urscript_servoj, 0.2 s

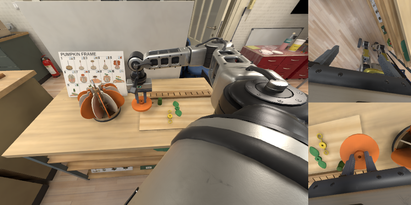R joints 83 67 -91 110 -95 84 -94, 407 -306 128, 0 0 -100, 67 74 0, 27. L joints 113 71 -83 134 -64 105 -113, 280 249 302, 0 0 -100, 0 -100 0, 110. Torso joints 450. Base. Head -48 45. Camera 95 -60 505, 47 -52 -71, -74 -67 0
servoj([1.4484, 1.1645, -1.5816, 1.9152, -1.6591, 1.4722, -1.6480]) # right
rq_move(192) # right
servoj([1.9648, 1.2402, -1.4495, 2.3459, -1.1232, 1.8240, -1.9701]) # left
rq_move(0) # left
set_torso([0.450])
set_base([0.000, 0.000, 0.0000])
set_head([-0.8356, 0.7866])

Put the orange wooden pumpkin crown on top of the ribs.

servoj([1.5298, 1.0179, -1.5216, 1.7803, -1.5897, 1.5905, -1.5895]) # right
rq_move(255) # right
servoj([1.9646, 1.2411, -1.4494, 2.3455, -1.1228, 1.8241, -1.9711]) # left
set_base([0.000, 0.000, 0.0001])
